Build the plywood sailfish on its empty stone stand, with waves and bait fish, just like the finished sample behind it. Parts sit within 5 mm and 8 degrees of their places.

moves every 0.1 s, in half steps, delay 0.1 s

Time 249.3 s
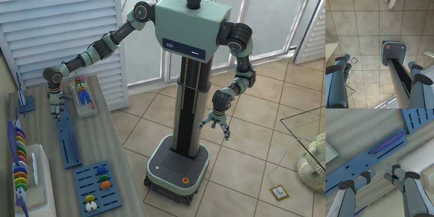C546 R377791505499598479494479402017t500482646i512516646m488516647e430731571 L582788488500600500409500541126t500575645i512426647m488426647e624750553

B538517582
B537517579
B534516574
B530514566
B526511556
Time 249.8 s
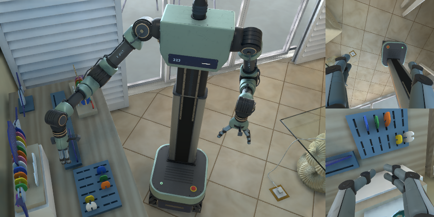C546 R404791438505598480521480404017t500482646i512516646m488516647e436731519 L607788479500600500401500514126t500575645i512426647m488426647e629750554

B523509548
B518507537
B512505526
B506502513
hold
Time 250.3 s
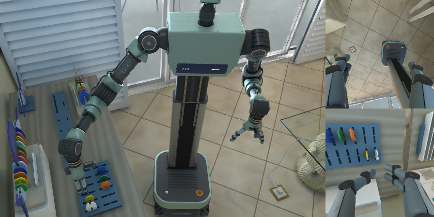C546 R425791409507598481535480408017t500482646i512516646m488516647e444731497 L619788478500600500400500500126t500575645i512426647m488426647e630750555

hold
R498498506
hold
hold
hold
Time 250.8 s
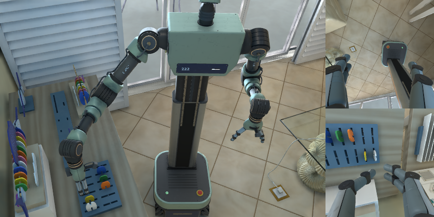C546 R424791410508598481535479408017t500482646i512516646m488516647e444731497 L619788479500600500400500500126t500575645i512426647m488426647e630750554

hold
hold
hold
hold
R504520502
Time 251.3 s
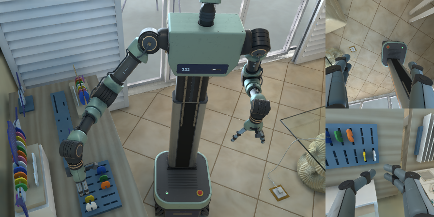C546 R425791410508598481535479408017t500482646i512516646m488516647e443731497 L619788478500600500400500500126t500575645i512426647m488426647e630750554

R506544500
R510566500
R510574500
R510580502
R508578502
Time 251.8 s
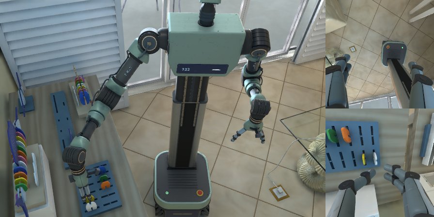C546 R426805409508598481535480408017t500482646i512516646m488516647e450735494 L619788478500600500400500500126t500575645i512426647m488426647e630750554

R506568502
R504556502
R502542504
R500526506
R500512506
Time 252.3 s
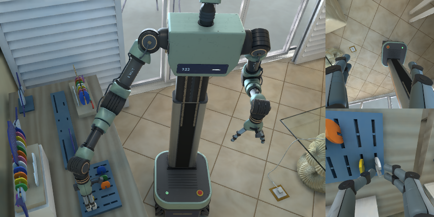C546 R427821410508598481535479408017t500482646i512516646m488516647e455735488 L619788478500600500400500500126t500575645i512426647m488426647e630750554

hold
hold
hold
Rt500510499i500495500m500495500
Rt500515496
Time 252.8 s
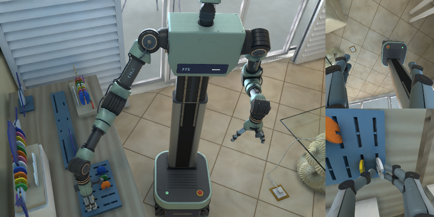C546 R427822410508598481535479408014t500484645i512516646m488516647e455735488 L619788478500600500400500500126t500575645i512426647m488426647e630750554

hold
hold
Rt500509497i500497500m500497500
Ri500495500m500495499
Rt500508497i500492499m500493498
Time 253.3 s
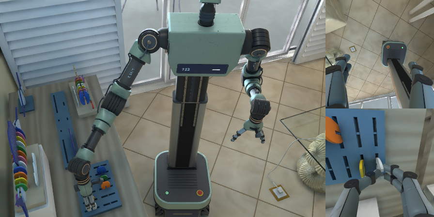C546 R427822410508598481535479408001t500496643i512514648m488514648e455735488 L619788478500600500400500500126t500575645i512426647m488426647e630750554

Ri500489497m500490496
Ri500487495m500488495
Ri500487494m500487494
hold
hold
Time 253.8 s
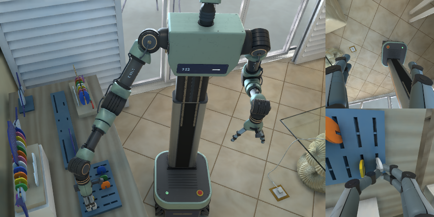C546 R427822410508598481535479408000t500495644i512512647m488512647e455735488 L619788478500600500400500500126t500575645i512426647m488426647e630750554

R500466500
R500430502500496500500
R500400512498482500500
R502388524500464500500
R503384532500448500500
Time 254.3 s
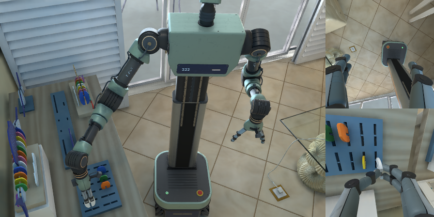C546 R427805412510598482545479413000t500495644i512512647m488512647e448735497 L619788478500600500400500500126t500575645i512426647m488426647e630750554

R503380536500436500500
R503382538500432500500
R501384536500432498500
R501398532500442498500
R502416526500452498500
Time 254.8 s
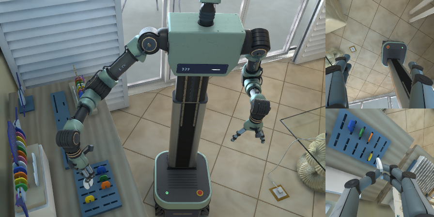C546 R427776421518598489584479450000t500495644i512512647m488512647e434725505 L619788478500600500400500500126t500575645i512426647m488426647e630750554

R502448518500470500500
R502478508
hold
hold
hold
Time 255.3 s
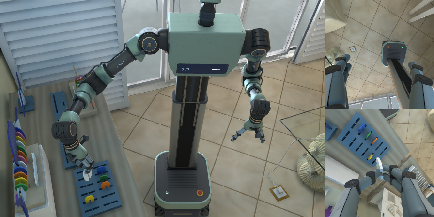C546 R427770423519598491590479462000t500495644i512512647m488512647e431721506 L619788478500600500400500500126t500575645i512426647m488426647e630750554

hold
B498499497
B494497489
B486494477
B478491465
B470488453
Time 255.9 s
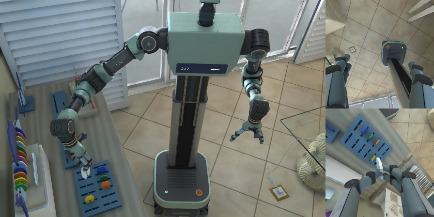C546 R421770431518598491588480458000t500495644i512512647m488512647e427721518 L615789478500600501400500504126t500575645i512426647m488426647e629750555

B464486443
B459484434
B454483426
B452483422
B450483419
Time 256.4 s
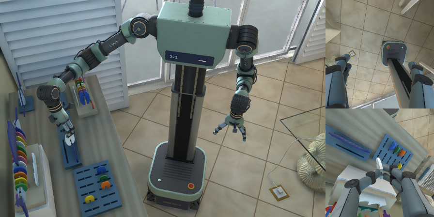C546 R392770485516598487577479439000t500495644i512512647m488512647e418721570 L592788488500600500404500526126t500575645i512426647m488426647e622750559

B449482417
B450482420
B451482421
B454483426
B459485432
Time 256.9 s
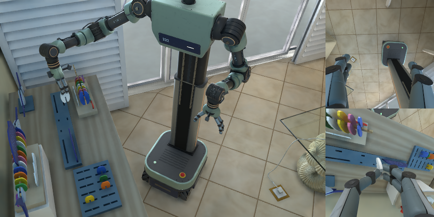C546 R375770559512598482556479420000t500495644i512512647m488512647e423721633 L567788505500600500415500553126t500575645i512426647m488426647e617750565

B464486440
B471489452
B477491463
B484494474
B493496487
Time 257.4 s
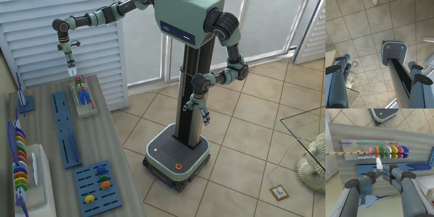C546 R376770608508598480541479411000t500495644i512512647m488512647e435721667 L555788520500600500426500567126t500575645i512426647m488426647e614750568

hold
hold
hold
hold
hold
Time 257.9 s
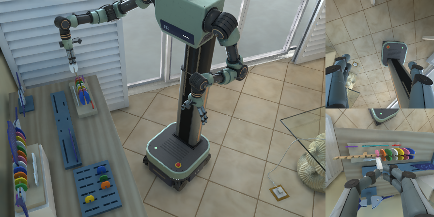C546 R375770610508598481540479411000t500495644i512512647m488512647e435721668 L554788520500600500427500568126t500575645i512426647m488426647e614750569

R506496504500500500500
hold
hold
hold
R508518512504502500500
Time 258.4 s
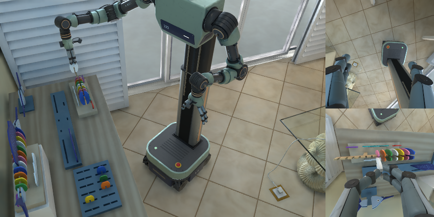C546 R376770610508598481539479411000t500495644i512512647m488512647e435722668 L554788520500600500427500568126t500575645i512426647m488426647e614750569

R514540524508506502500
R512558522508504502500
R508560510
R504542500
hold
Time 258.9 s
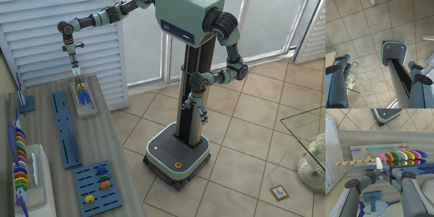C546 R377782614507599485538483409000t500495644i512512647m488512647e438726668 L554788521500600500427500568126t500575645i512426647m488426647e614750569

hold
hold
hold
hold
R502512502500502500500
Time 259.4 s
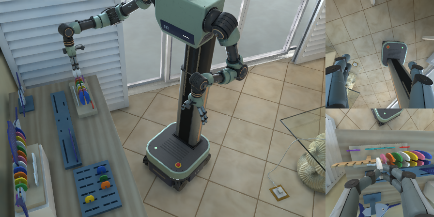C546 R377783614507599485538483409000t500495644i512512647m488512647e439726668 L554788520500600500427500568126t500575645i512426647m488426647e614750569

R500530502
R502544500
R502548500
R502546500
R502540502
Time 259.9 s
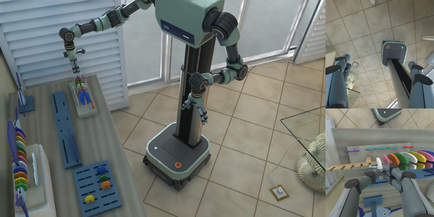C546 R377793614508599485537483409000t500495644i512512647m488512647e441730664 L554788520500600500427500568126t500575645i512426647m488426647e614750569

R502524500
hold
hold
hold
Rt500490502i500503500m500503500
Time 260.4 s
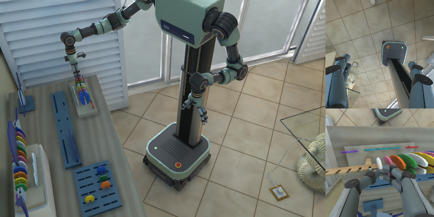C546 R377797614507599485537483409000t500495644i512512647m488512647e441731662 L554788520500600500427500568126t500575645i512426647m488426647e614750569

Rt500484503i500505500m500505500
Rt500481502i500506500m500506500
Rt500494501i500503500m500503500
Rt500504500i500499500m500500501
Rt500509499m500498500
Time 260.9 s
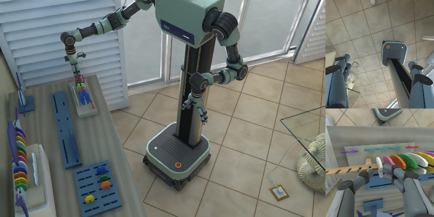C546 R377797614507599485537483409021t500479646i512516647m488516646e441731662 L554788520500600500427500568126t500575645i512426647m488426647e614750569

Rt500507499
hold
hold
Rt500501500
hold
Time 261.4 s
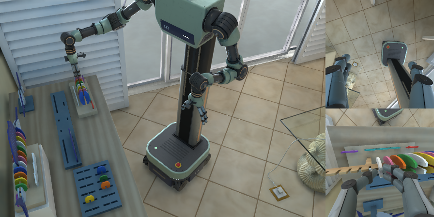C546 R377797614507599485537483409011t500487646i512514647m488515647e441731663 L554788520500600500427500568126t500575645i512426647m488426647e614750569

hold
R504468500t500495500i500502500m500502500
R498444498500502500500
R474446494498518500500
R450466487496534500500
R440490485496548500500
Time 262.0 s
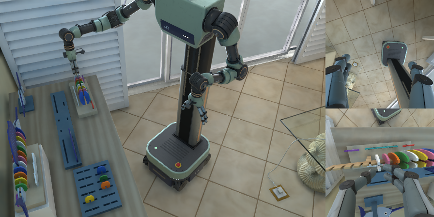C546 R373789613506598484530483406017t500482646i512516647m488516647e438728662 L554788521500600500427500568126t500575645i512426647m488426647e614750569

R442506483496556500500
R466516489498558500500
R488514496498556502500
R510514502498548502500
R518510504496540502500
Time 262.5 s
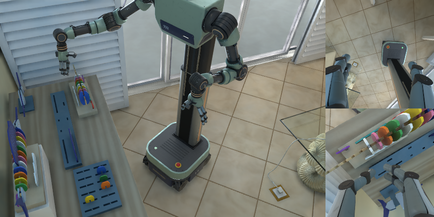C546 R363791610497598480483480403017t500482646i512516647m488517647e437729657 L554788520500600500427500568126t500575645i512426647m488426647e614750569

R516504502498524502500
hold
hold
hold
hold
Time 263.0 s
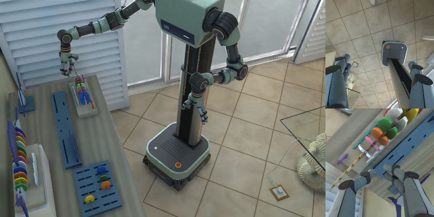C546 R365792610494598480470479407017t500482646i512516647m488517647e439730660 L554788520500600500427500568126t500575645i512426647m488426647e614750569

B501502506
B504507517
B507512531
B510517544
R504496492 B511521555
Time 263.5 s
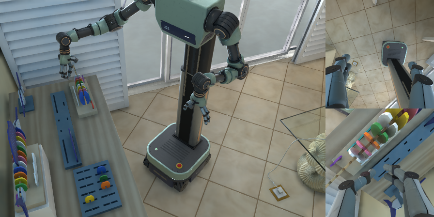C546 R367792597495598479475478406017t500482646i512516647m488517647e437730647 L560788518500600500423500564126t500575645i512426647m488426647e619750569

B513525564
B514528571
B516531578
B516532582
B516531581
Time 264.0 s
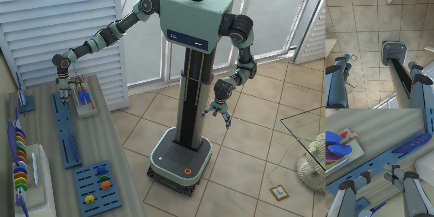C546 R382792537500598479499479402017t500482646i512516647m488517647e438730602 L589788508500600500410500543126t500575645i512426647m488426647e634750573

B516532582
B515530577
B514528571
B512524562
B511521555
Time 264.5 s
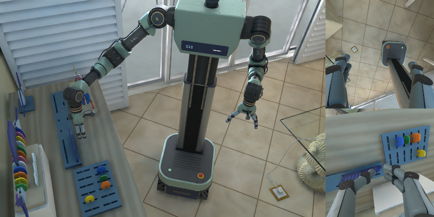C546 R416792478506598480526479406017t500482646i512516647m488517647e451730557 L623788507500600500401500517126t500575645i512426647m488426647e648750581

R500498504 B509516543
B507511531
B504506517
hold
hold
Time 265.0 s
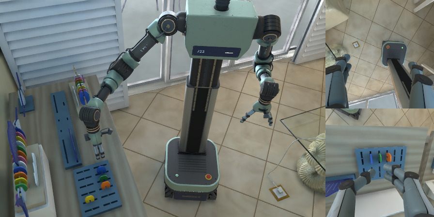C546 R436792456508598481537479409017t500482646i512516647m488517647e459730542 L638788509500600500400500505126t500575645i512426647m488426647e652750585

hold
hold
hold
hold
R500520504
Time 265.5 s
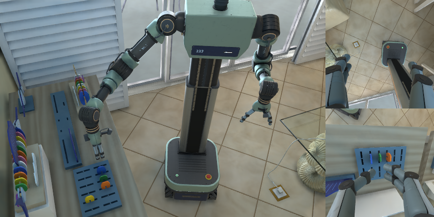C546 R435792457508598481537479409017t500482646i512516647m488517647e459730542 L637788509500600500400500505126t500575645i512426647m488426647e652750585

R496544510
R494566512500502500500
R492572510
R492578510500502502500
R494578510500502502500
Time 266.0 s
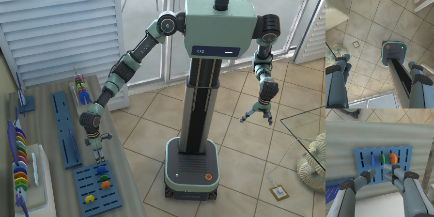C546 R433806459508598481536479409017t500482646i512516647m488517647e464733539 L637788509500600500400500505126t500575645i512426647m488426647e652750585

R498572508
R498560504
R500544504
R500528506
R500514506
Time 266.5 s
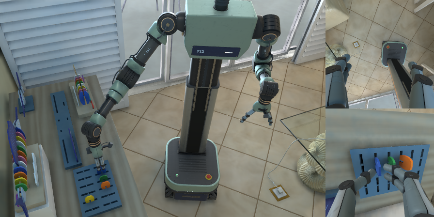C546 R432823460508598481535479409017t500482646i512516647m488517647e468733531 L637788509500600500400500505126t500575645i512426647m488426647e652750585

hold
hold
hold
R502494502
hold
R500494504
